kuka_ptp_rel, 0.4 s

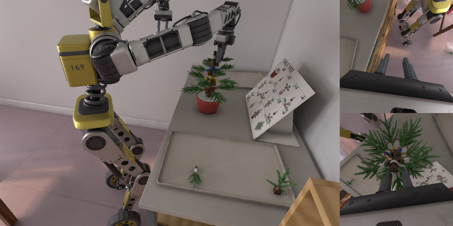R joints 108 9 -100 52 112 -95 94, 547 -57 1072, -4 4 -100, 77 64 0, 25. L joints 126 8 116 67 -134 -111 5, 396 431 1109, -20 -46 -87, -92 40 1, 36. Torso joints 403. Base. Camera 58 -858 1376, 24 79 -56, 96 -29 1

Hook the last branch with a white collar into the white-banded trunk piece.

R: PTP_REL {A1 2.83, A2 7.22, A3 1.90, A4 8.39, A5 0.53, A6 -1.37, A7 3.56}
L: PTP_REL {A1 0.04, A2 -0.09, A3 -0.02, A4 0.07, A5 0.00, A6 -0.01, A7 0.02}
